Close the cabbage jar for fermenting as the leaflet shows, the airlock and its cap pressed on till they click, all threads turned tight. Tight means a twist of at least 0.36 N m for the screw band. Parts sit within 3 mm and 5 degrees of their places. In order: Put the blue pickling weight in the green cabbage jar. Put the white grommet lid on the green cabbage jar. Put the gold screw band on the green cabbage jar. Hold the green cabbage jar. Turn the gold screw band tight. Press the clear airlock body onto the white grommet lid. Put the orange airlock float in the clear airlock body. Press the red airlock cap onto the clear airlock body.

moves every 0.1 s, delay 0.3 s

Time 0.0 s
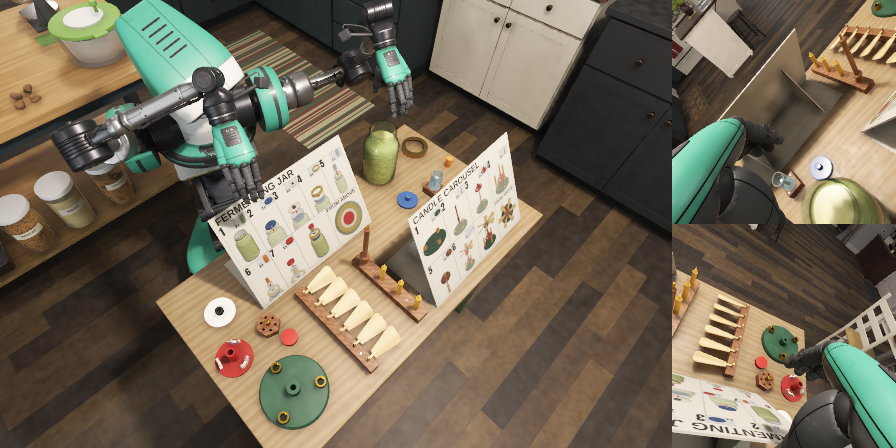C556 R448675405499600500544500410096t515488623i521606624m504606625r487607622l472604602e358657412 L529682480500600501457499590096t515512623i521394624m504394625r487393622l472396602e510702549

hold
R499497501 L499497501
R499491502e500495501 L499492502e501494499
R499484502499500500500e500488502 L499485502499500500500e500487501
R499477503e499480504 L499478503e498479505
R498474503e498476506 L498474503e497473506
R499470502500500499500e499475508 L499470502500500499500e498469504
R500473500e500477507 L500472500e499471502
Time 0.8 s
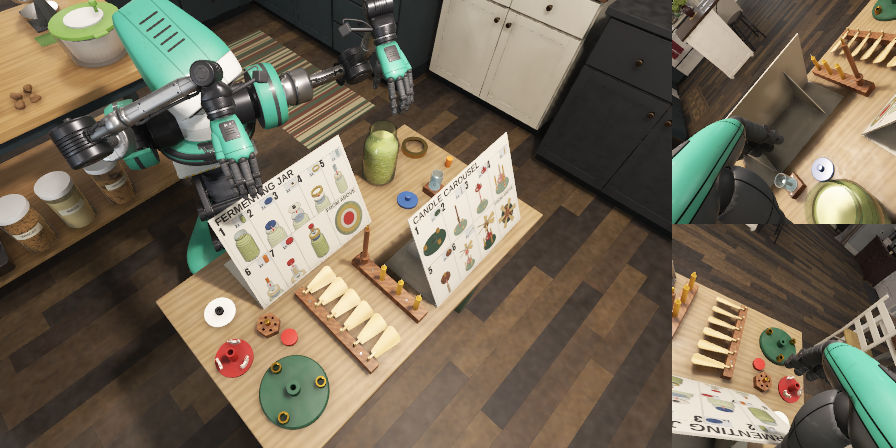C556 R448670405499600499544500410096t515488623i521606624m504606625r487607622l472604602e358655413 L529678480500600500457500590096t515512623i521394624m504394625r487393622l472396602e510699548

R500477499500500500500e500478506 L500476499e499474503
R500478499e499477506 L500478499e497475505
R500478500e498476507 L500478500e497474507
R500478500e499477507 L500478501e497473506
R500479500e499479506 L500479500e497475506
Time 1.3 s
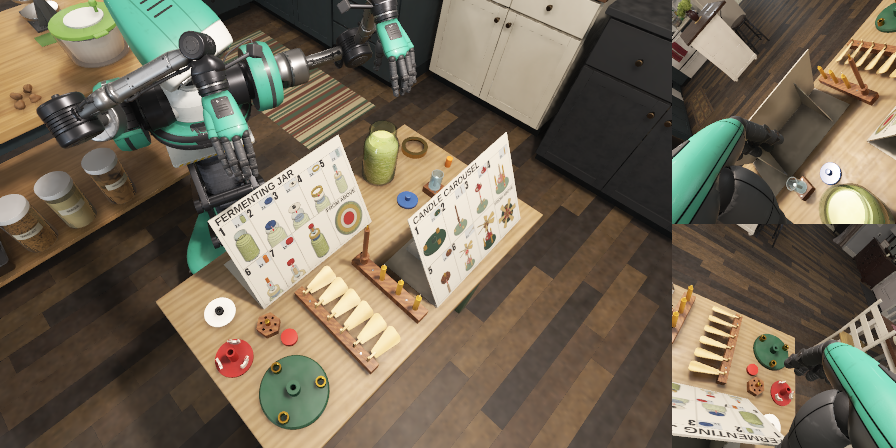C556 R447655406500600499544499410096t515488623i521606624m504606625r487607622l472604602e358640417 L529663481501600500457500590096t515512623i521394624m504394625r487393622l472396602e509682551

R500480499e499480505 L500479499e498476505
R500480499e499479505 L500479499e498475504
R500479499e499478506 L500479500e498475505
R500479500e499478506 L500480500e497475505
R500481500e500480505 L501480500e498475505
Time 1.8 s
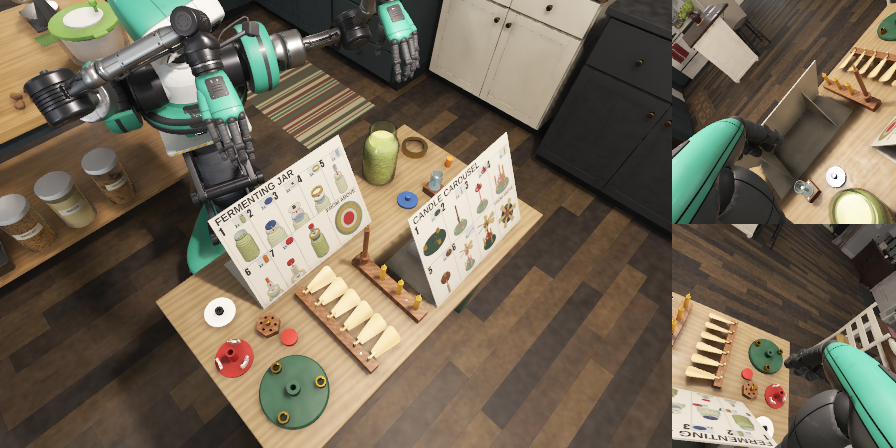C556 R447644406500600499544499410096t515488623i521606624m504606625r487607622l472604602e358629420 L529652481501600500457500591096t515512623i521394624m504394625r487393622l472396602e508669553

R500480499e500480505 L501479499e498475504
R501481498e500481505 L501480499e498475503
R501482498501500500500e501482504 L500482498501500500500e498476504
R500486499e500483502 L500485499e498479505
R500490499e499486501 L500490499e498484504
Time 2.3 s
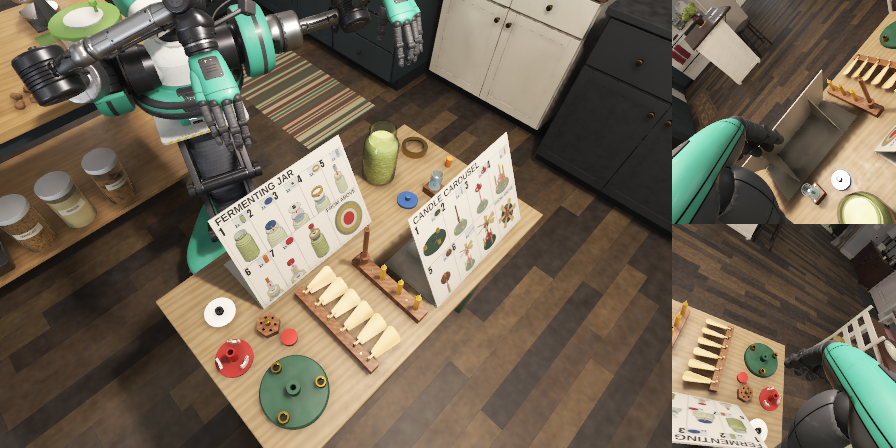C556 R448634405500600499544499410096t515488623i521606624m504606625r487607622l472604602e357618423 L529642481500600500457500590096t515512623i521394624m504394625r487393622l472396602e507656556

R500497499 Le499493503
hold
R500500499
hold
hold
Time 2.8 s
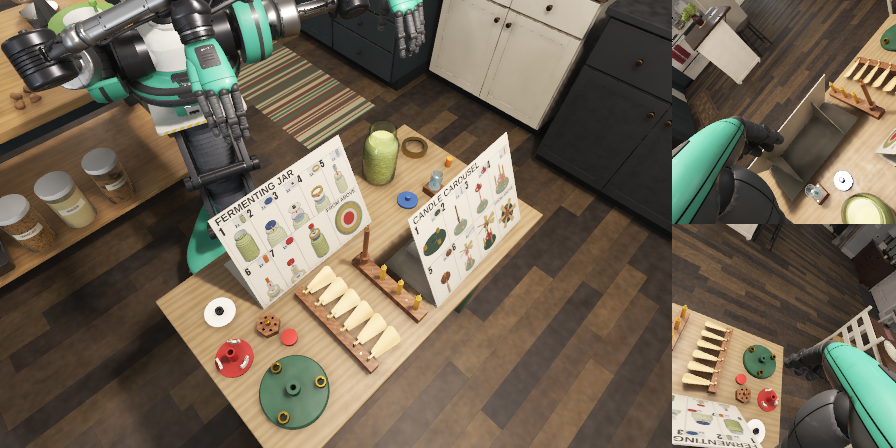C556 R448631405500600500544500410096t515488623i521606624m504606625r487607622l472604602e357613424 L529638480500600501458500591096t515512623i521394624m504394625r487393622l472396602e506650558

hold
B505500498
L500499500 B512500495
B521500492
B528500490
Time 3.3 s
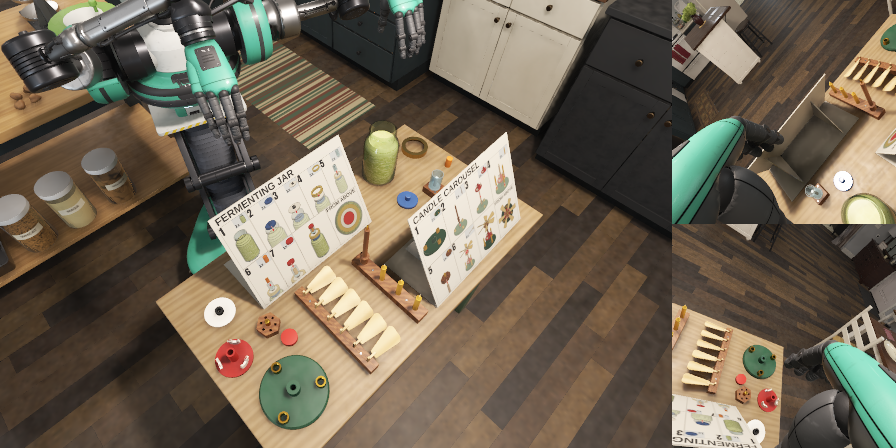C556 R448630405500600500544500410096t515488623i521606624m504606625r487607622l472604602e357613423 L529637480501600500458500591096t515512623i521394624m504394625r487393622l472396602e506650557

B535500488
B538499486
B539499485
B539499486
B537500487
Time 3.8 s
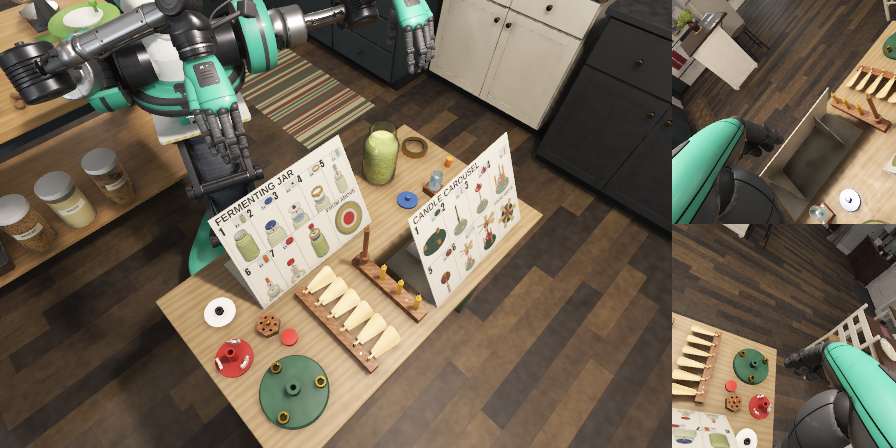C556 R450630388500600500540500408096t515488623i521606624m504606625r487607622l472604602e360613411 L534638461500600501461500592096t515512623i521394624m504394625r487393622l472396602e514650539

B532500488
B526500490
B518500493
B510500496
R498498504
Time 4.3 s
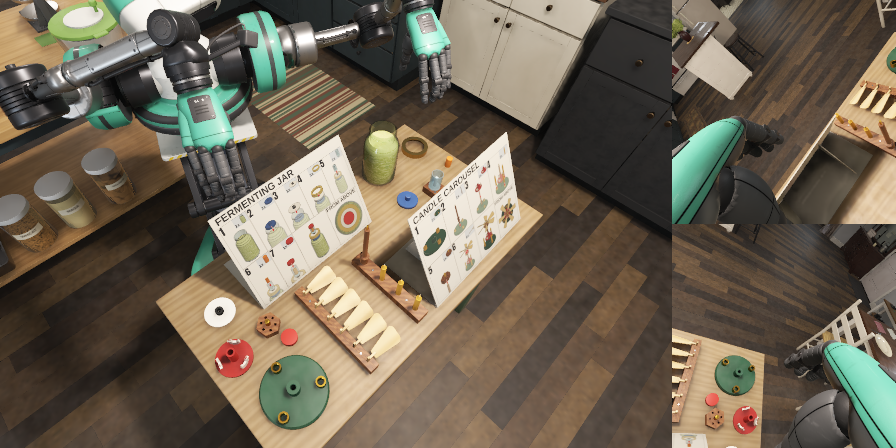C556 R452631369500600500536500407096t515488623i521606624m504606625r487607622l472604602e363613397 L539638437500600501465499594096t515512623i521394624m504394625r487393622l472396602e522650517

hold
hold
hold
hold
hold
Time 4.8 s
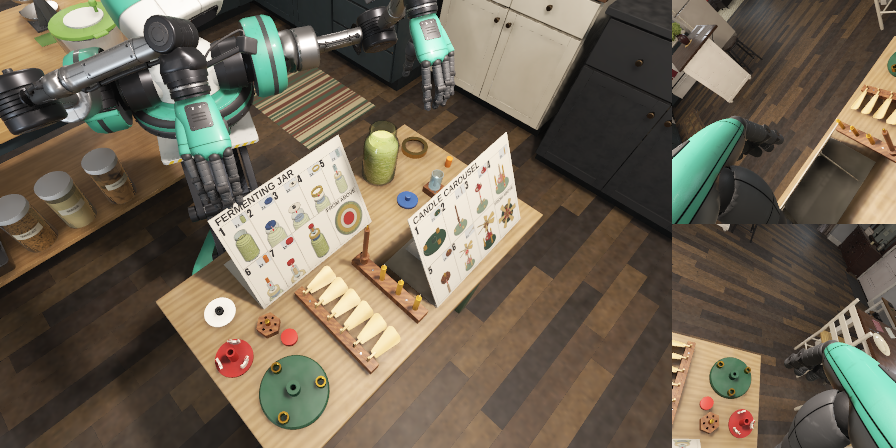C556 R451630368500600500535500407096t515488623i521606624m504606625r487607622l472604602e363613394 L539637435501600500466500594096t515512623i521394624m504394625r487393622l472396602e523650514

Li499500500m500510500r500504501
Li497500500m500534493r500524499l501512505
Li495500500m501554471r501557481l505543504
Li495500500m502547457r502558455l507562480
Lm501525463r503536451l505548456
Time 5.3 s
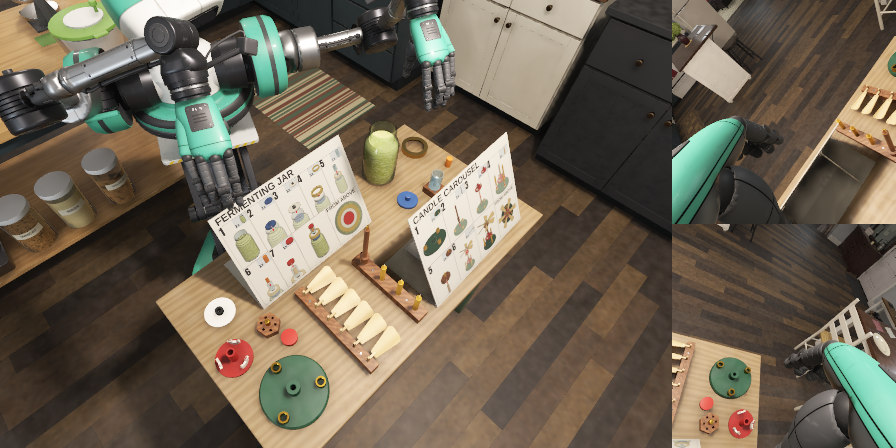C556 R452630367500600500535500406096t515488623i521606624m504606625r487607622l472604602e363613394 L539637435501600501466500594095t515512623i520394624m504409624r487402623l472399604e523650514

Lr501510470l503520459
Lm501502493r501501490
Lm501500495l500499492
Lr500500498
Lr500499496
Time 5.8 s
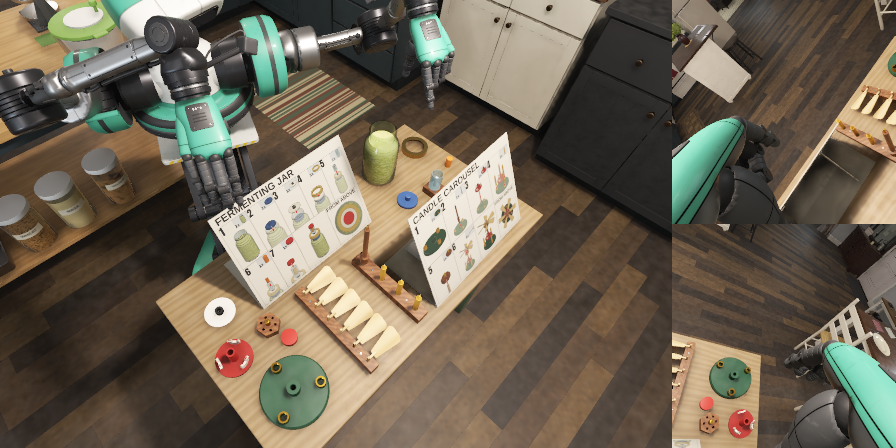C556 R452630367500600500535500406096t515488623i521606624m504606625r487607622l472604602e363613394 L539638435501600501466500594072t515512623i515395624m506456579r490461571l479462565e523650514

hold
Lr500500498
Lr500500499
hold
hold
hold
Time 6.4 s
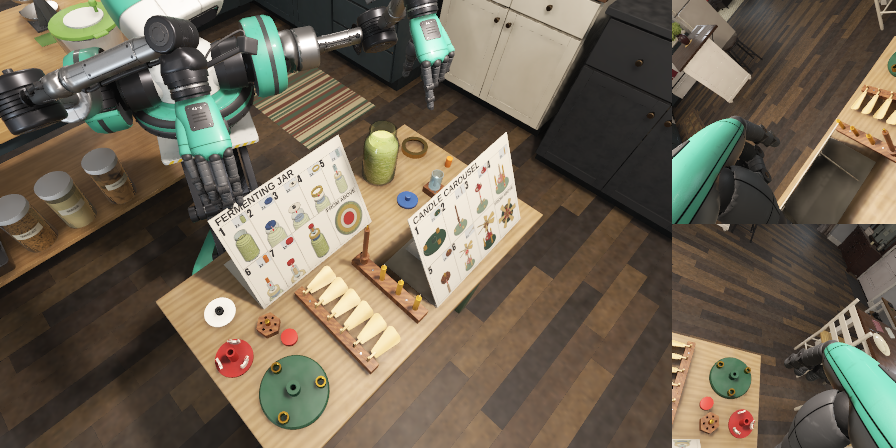C556 R452630367500600500535500406096t515488623i521606624m504606625r487607622l472604602e363613394 L539637435501600501466500594072t515512623i515395624m507456575r490460566l478461560e523650514

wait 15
R499501500 L500502500i500502501
R496510498500498500500t500506501i500494501m500494500r500494500l500496502 L501511502500503500500t500494502i500512502
R492521494500497500500t500511501i500489501m500488500r500488500l500491504 L503523505500507500500t500489501i500517501
R487536490500495500500t500511501i500488501m500488500r500488500 L505538508500511500500t500489501i500513500
R484547488500492500500t500512500i500488500m500488500r500488500 L507550509500515500500t500489500i500510500
R481554487500489500500t500512500i500489500m500488500r500488500l501495503 L508557511500517500500t500489500i500511500
R480556488500486500500t500512500i500490500m500488500r500488500l501490503 L508559511500518500500t500488500i500513500
R480557490500484500500t500512500i500489500m500488500r500488500l500485502 L507560512500519500500t500489500i500512500e485533516
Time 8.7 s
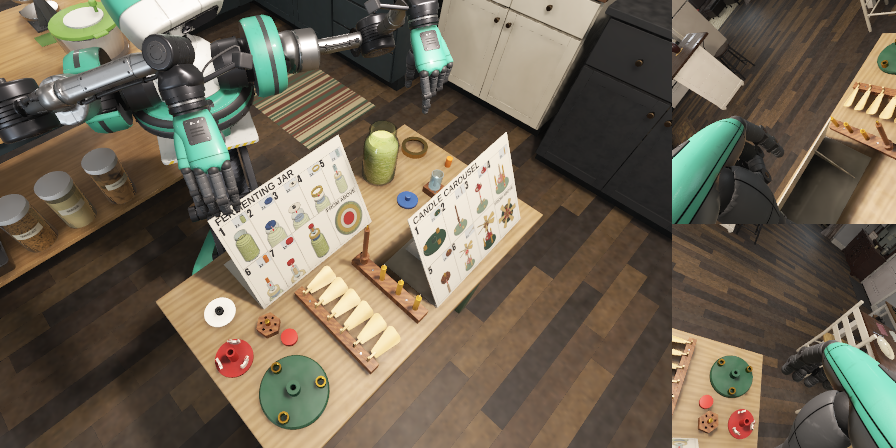C556 R448641365500600500541500409079t515499624i521593626m504594625r488594622l472596606e354620389 L541649437501600500477500597052t515501625i515412625m507456575r490460566l478461560e521661519

R480557492500482500500t500511500i500489500m500488500r500488500l500485501 L507560511501520500500t500490500i500505500e485527515
R480557494501481500500t500510500i500495500m500495500r500495500l500489500 L508559512501521500500t500490500i500504500e486522512
R480557495501481500500t500502500i500495500m500495500r500495500 L509559511500522500500t500491500e488519508
R479558497500483500500t500502500 L509560511500522500500t500494499i501511498m500500499r500500499l500499499e490514507
R479557497500484500500t500503499i500496499r500498500 L508560511500523500500t500499500i500501500
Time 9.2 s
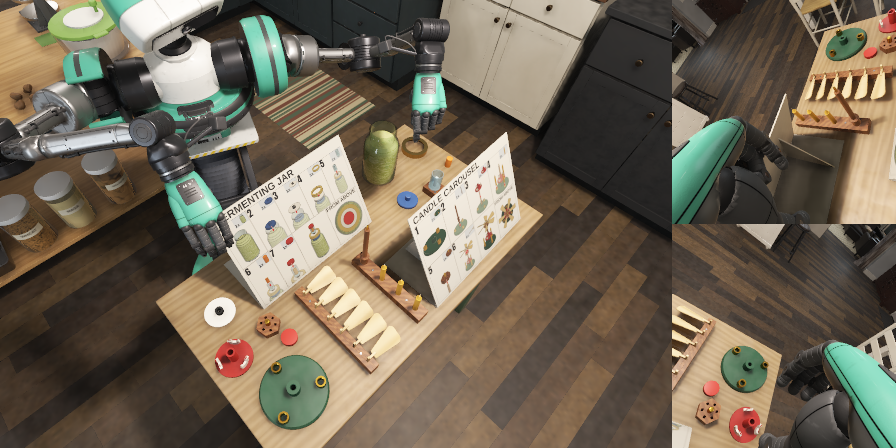C556 R438670360500600499564500423042t515518624i521575626m504575625r488575622l472578609e336637384 L544679443501600501510499599027t515484625i515427625m507456575r490460566l478461560e514678526

R478557498500486500500t501514497i500492498m500496499 L508559511500523500500t500494499i500504499
R478557498500487500500t500502500i500498500m500499500 L508559511500523500500t499500500i500496501m499500500l501500500
R480558499500489500500t500497501i500502501m500501500 L509559511500523500500i500497501r500500501
R483558499500490500500e484520507 L508558511500523500500
R486559499500492500500m500501500e491519505 L508557510500522499500t500501500
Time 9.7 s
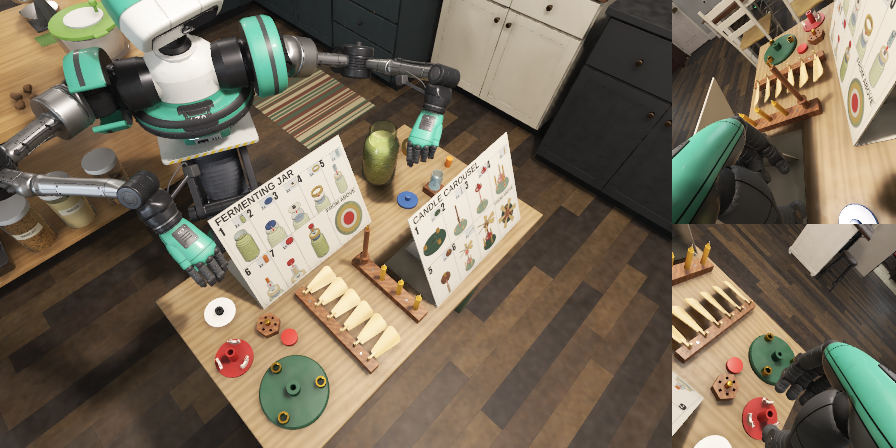C556 R427699359500600500583500445026t516528623i521567624m504570625r488572622l473574609e321652386 L549710448500600500548500588015t515475624i515433625m507456574r490460566l478460559e511683527

R488560499500494500500e495520504 L507554509500520499500
R492560499e500521502 L505543507500516499500
R494557500500498499500 L503530504500511499500
R497546500 L501516501500506499500
R498533500
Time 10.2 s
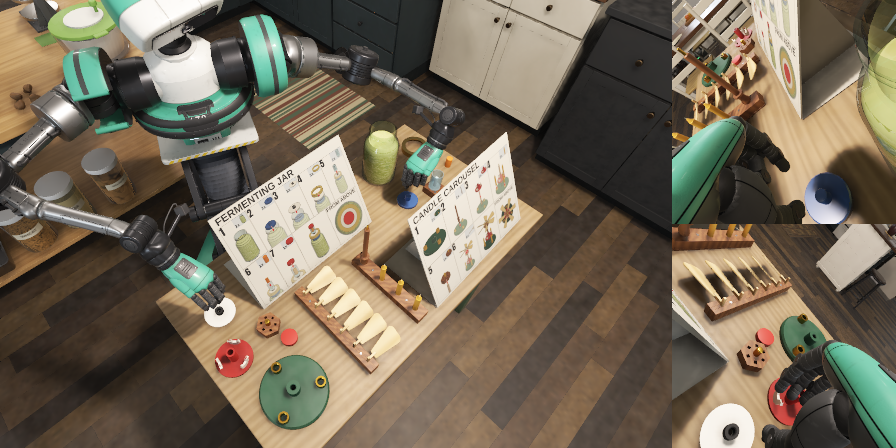C556 R420726358500600500590500457034t515522624i521571626m504572625r488572622l473574609e317660388 L552736453500600500575500566019t515477624i516430626m506456574r490460566l479461559e514682523

R500517500500500500500
R500506500
hold
hold
L498503499500500501500
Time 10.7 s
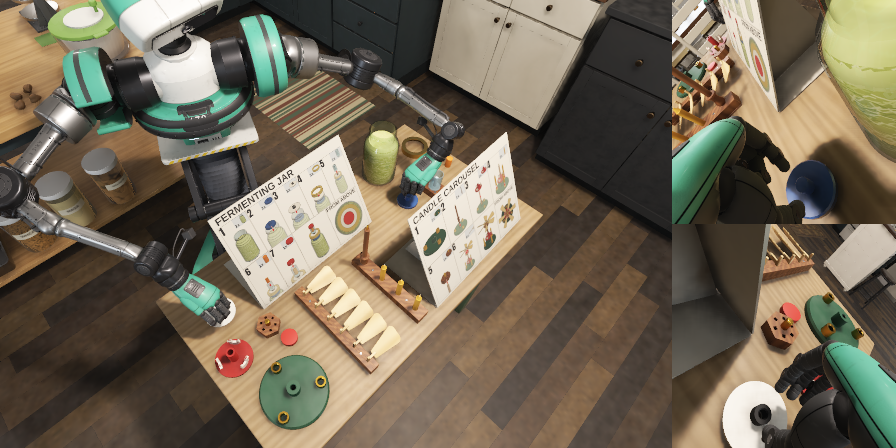C556 R419747359500600501591500459034t515522624i521571626m504572625r488572622l473574609e320668388 L553745454501600500582499558019t515477624i516430626m506456574r490460566l479461559e515683519

L496506499
L496510499500501501500
L497512499
L498512499
L499511500e500501499
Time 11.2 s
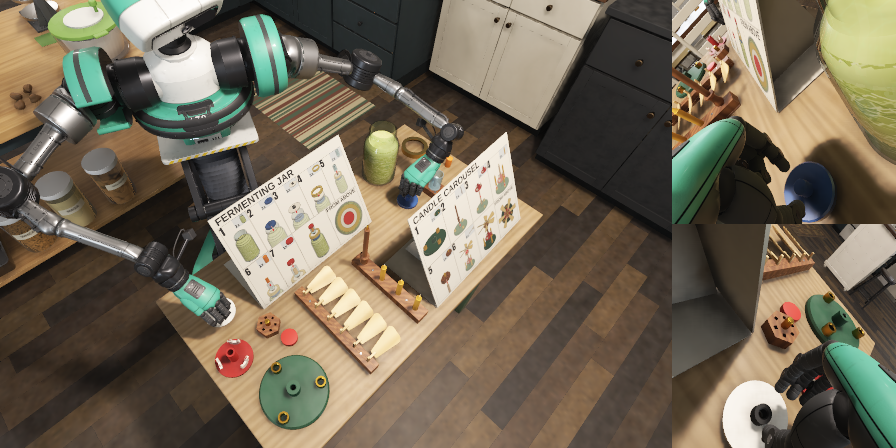C556 R419747358500600501591500459034t515522624i521571626m504572625r488572622l473574609e320668388 L552746454500600500582500558019t515477624i516430626m506456574r490460566l479461559e515683519

L500508500
L500506501t500498500i499504499
Lt501492500i500509499
Lt500488500i500512500
Lt500492500i500507500
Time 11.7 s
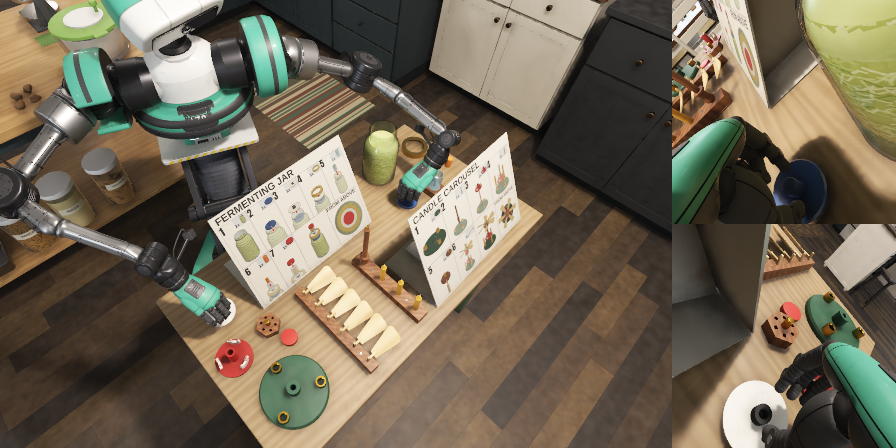C556 R419747358500600500591500459034t515522624i521571626m504572625r488572622l473574609e320669388 L551752453499600500582500557019t515477624i516430626m506456574r490460566l479461559e515685518

Lt500497499i500503499r500500499
Lt501493497i501507497m500500497r500500497l500500498
Lt501488495i502512495
Lt501488496i502511496r500500497l500500497
L500497500t501488496i502511496m500500497r500500497
L500489499t501488497r500500497l501499498
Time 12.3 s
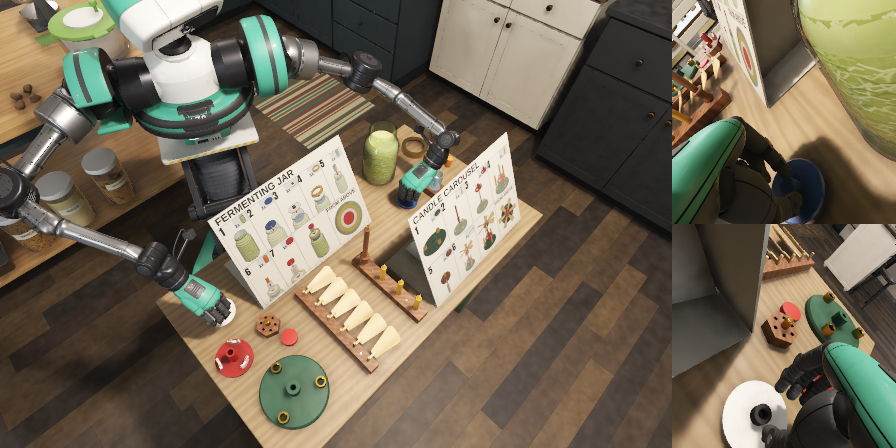C556 R419747358500600500591500459034t515522624i521571626m504572625r488572622l473574609e320668388 L551752454499600500582500557006t515468624i516440625m506456573r490460565l479461559e515685518

L500477499m500500497r500500497l501499498
L500460500500499500500m500500497r500500497l500499498
L498447501
L497439502500498501500m500500497r500499497l500500498
L495438504500497501500
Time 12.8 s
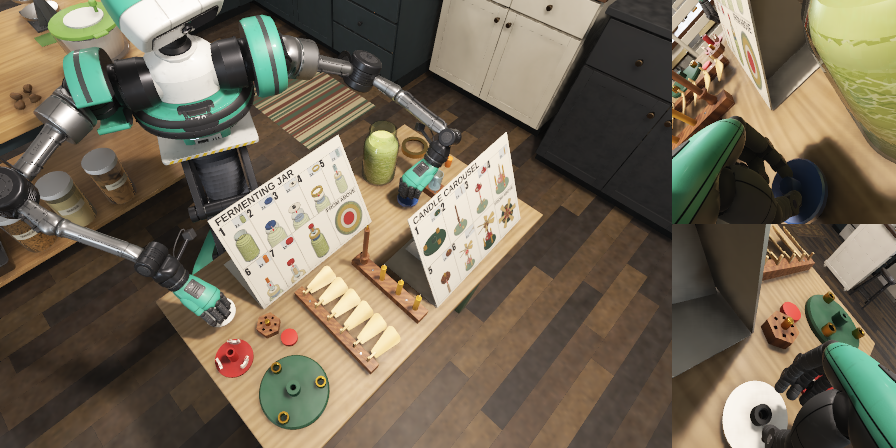C556 R419747358500600501591500459034t515522624i521571626m504572625r488572622l473574609e320668388 L551746453499600500582500557005t515468624i516441625m506456568r491460560l479460554e515682520

L492439507500495501500m500500497l500499498e496496511
L487440511500493500500r499499499
L482443517500489501500e488505517
L477448525500484501500e483502526
L474457534501478501500m500499499r500498499e474501536
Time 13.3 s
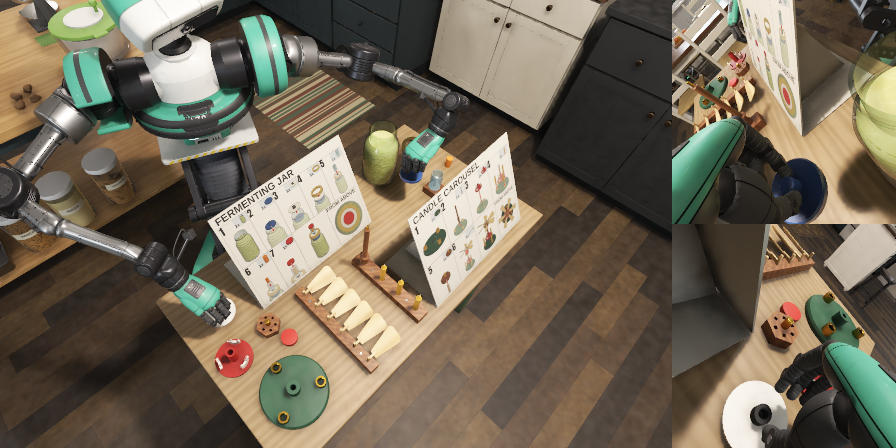C556 R419747358500600501591500459034t515522624i521571626m504572625r488572622l473574609e320668388 L549719455499600500579501561005t515468624i516440625m506456564r491459557l479459552e514680525

L472466542501475501500e465505539
L471482546501479501500e458514535
L472498545500485501500e456518528
L480512532500490501500
L489518517501493501500
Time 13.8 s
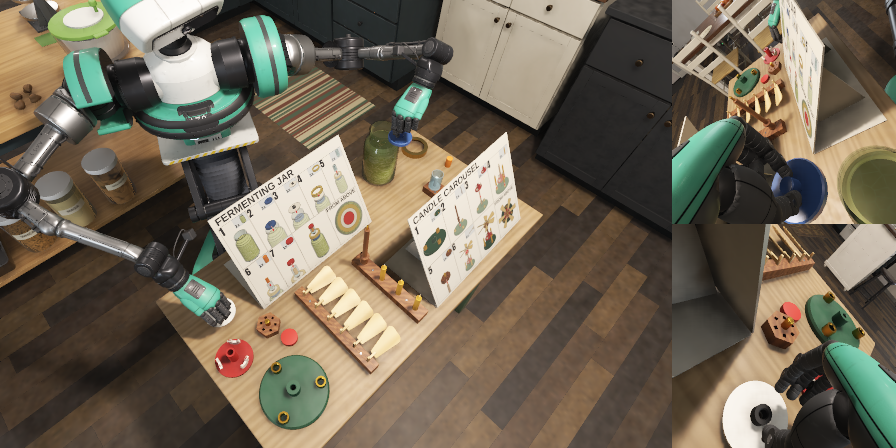C556 R419747358500600501591500459034t515522624i521571626m504572625r488572622l473574609e320668388 L538695469500600500557500582005t515467624i516440625m506455563r490457556l478458551e503682539

L496514506
hold
hold
hold
L499504500
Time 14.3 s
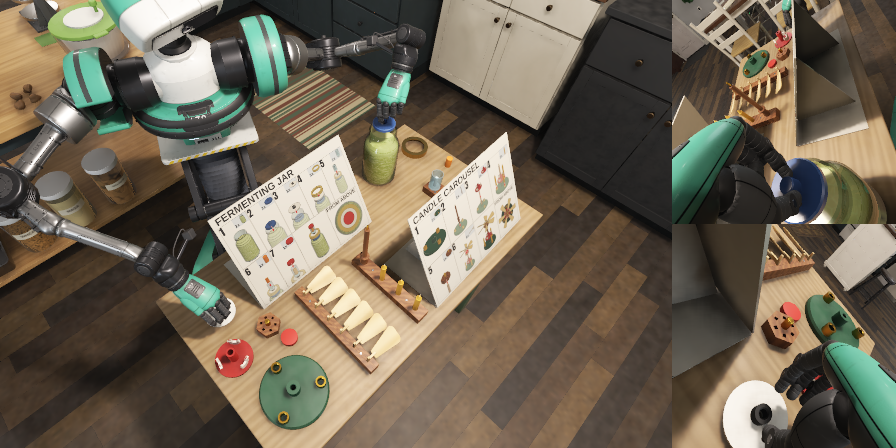C556 R419747358500600501591500459034t515522624i521571626m504572625r488572622l473574609e320668388 L529698483500600500542500591005t515467624i516440625m506455562r490457556l478458551e487689548

L499510501499500500500
L500515501
L500517500
L500519500t502488496
L500519500
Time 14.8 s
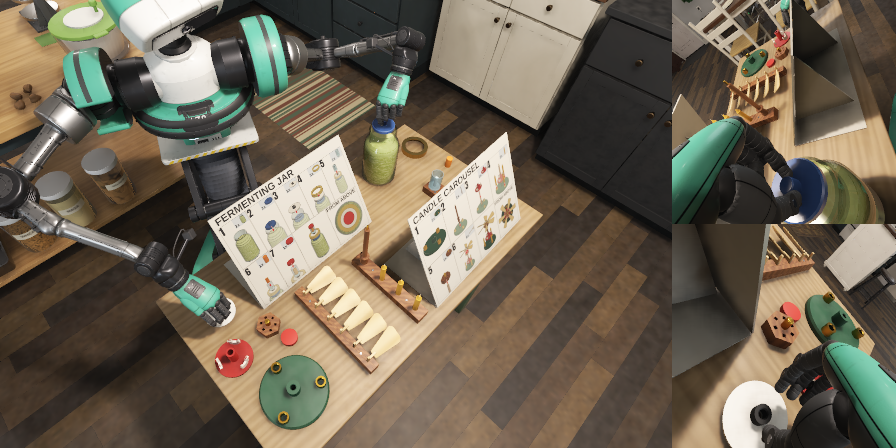C556 R419747358500600500591500459034t515522624i521571626m504572625r488572622l473574609e320668388 L529701483500600500542500591005t515467624i516440625m506455562r490457556l478458551e485691548

L500516500
L499513500
L499509500
L500506500
L500503500
